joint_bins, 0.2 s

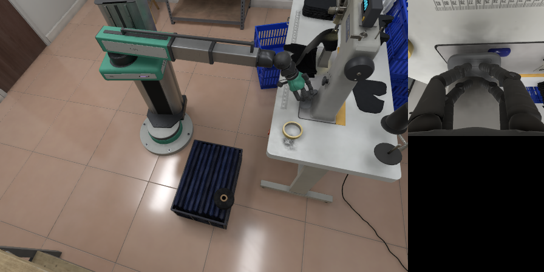R joints -79 173 179 0 -52 -91, 245 962 825, 12 60 -79, -98 19 -1, 12, tips 19 -15 146, 18 13 146, -18 14 147, -18 -14 147. Torso joints 689. Camera 995 647 1745, -48 -15 -86, -10 99 -12

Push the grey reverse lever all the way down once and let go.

128 128 128 128 128 128 44 128 128 128 128 128 128 128 128 128 128 128 128 128
